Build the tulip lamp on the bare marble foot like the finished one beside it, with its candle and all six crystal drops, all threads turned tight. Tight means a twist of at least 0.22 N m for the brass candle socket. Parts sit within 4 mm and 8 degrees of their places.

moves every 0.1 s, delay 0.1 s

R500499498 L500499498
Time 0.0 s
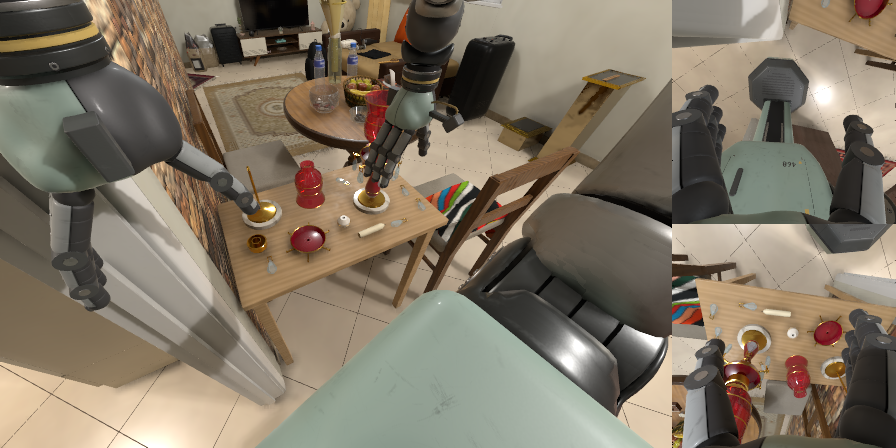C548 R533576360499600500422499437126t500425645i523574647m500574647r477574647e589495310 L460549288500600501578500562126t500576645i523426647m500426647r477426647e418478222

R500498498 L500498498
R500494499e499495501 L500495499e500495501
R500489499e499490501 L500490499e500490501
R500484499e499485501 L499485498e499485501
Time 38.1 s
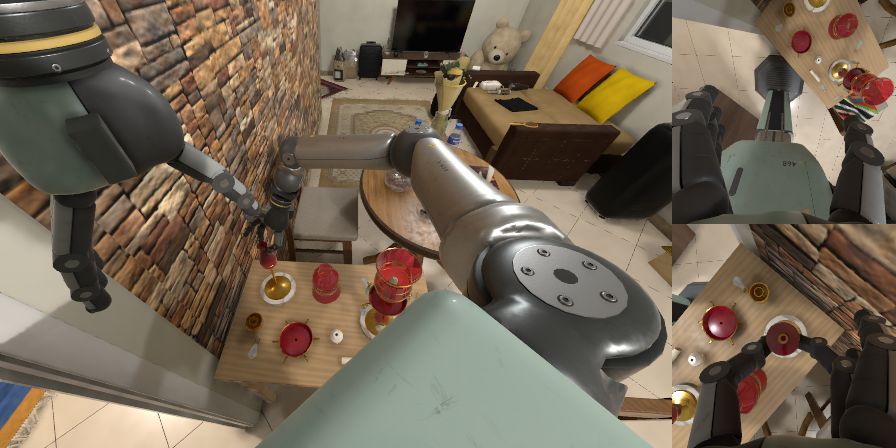C548 R446652363460586468435498576018t500481644i523578645m500516646r477578645e539567354 L460549288500600500578500562126t500576645i523426647m500426647r477426647e418478221

R500500498
R501500498
R501501498
R500501499
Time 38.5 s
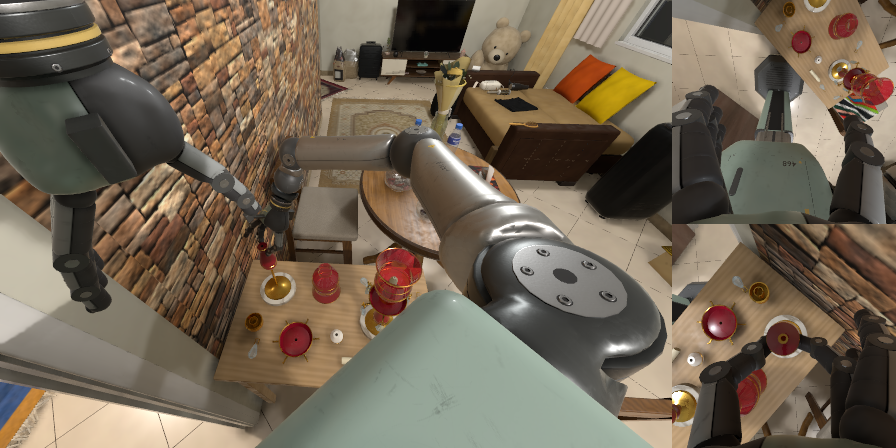C548 R446653362460586468435498576018t500481644i523578645m500516646r477578645e538568354 L460549288500600500578500562126t500576645i523426647m500426647r477426647e418478221

R500500499
R500500498
R500500498
R500500499
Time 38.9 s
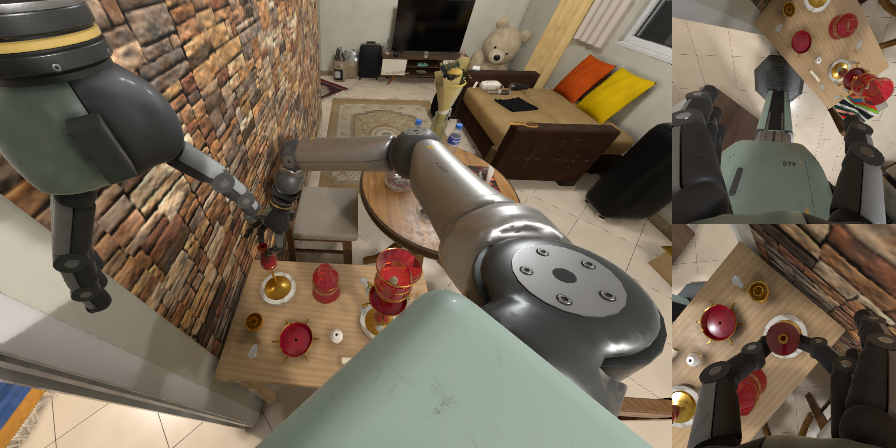C548 R446654362460586468435498576018t500481644i523578645m500516646r477578645e538568354 L460549288500600500578500562126t500576645i523426647m500426647r477426647e418478221

R500500499
R501500498
R501500498
R500500499501500499500
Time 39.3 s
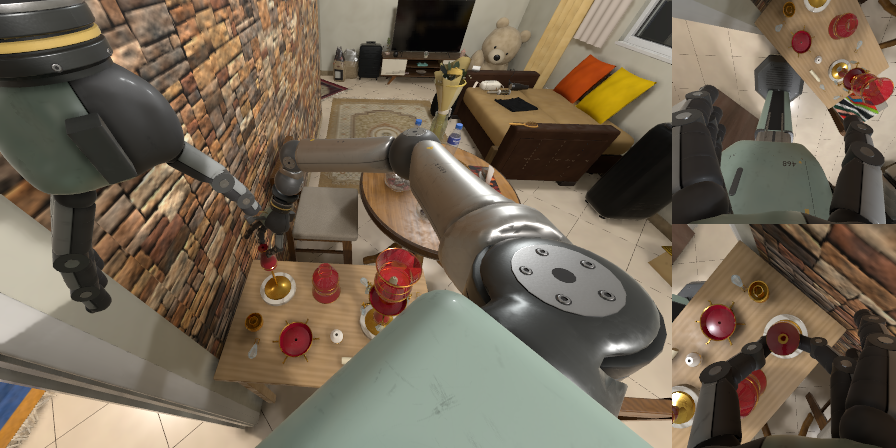C548 R446655362460586468435498576018t500481644i523578645m500516646r477578645e538569354 L460549288500600500578500562126t500576645i523426647m500426647r477426647e418478221

R500501499
hold
R501500498
R500500498
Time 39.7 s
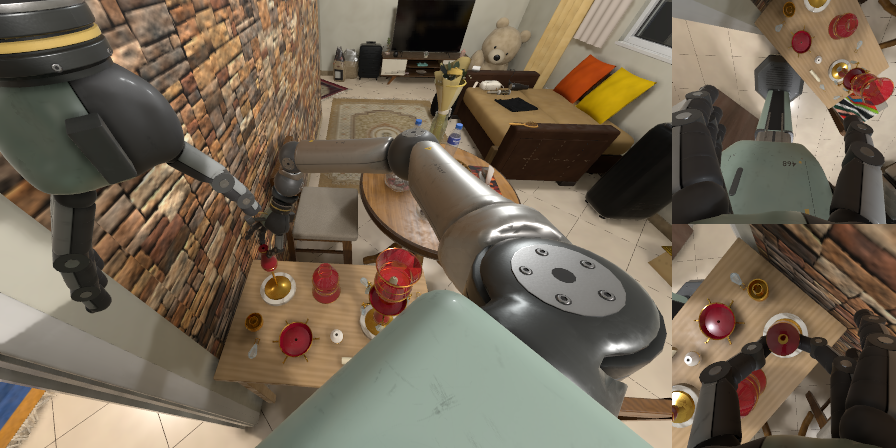C548 R446655363461587469435498576018t500481644i523578645m500516646r477578645e538569354 L460549288500600500578500562126t500576645i523426647m500426647r477426647e418478221

R500501499
R500500499
R501500498
R500500498
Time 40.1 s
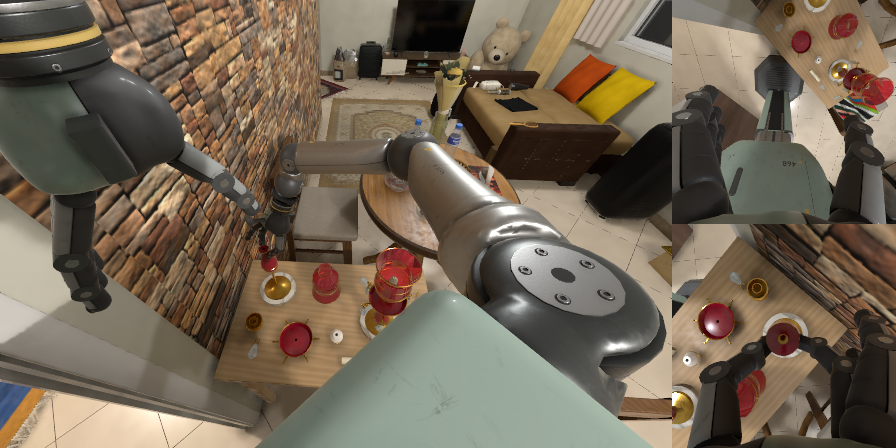C548 R446656363461587469435498576018t500481644i523578645m500516646r477578645e537569354 L460549288500600500578500562126t500576645i523426647m500426647r477426647e418478221

R500500499
R500500499
R501500498
R501501498
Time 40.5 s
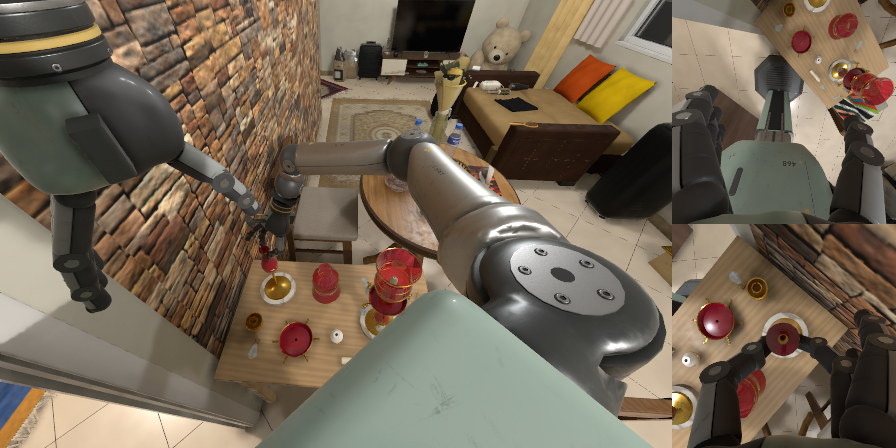C548 R446657363461587469435498576018t500481644i523578645m500516646r477578645e537570354 L460549288500600500578500562126t500576645i523426647m500426647r477426647e418478221

R500501499501500500500
R500500499
R500500498
hold
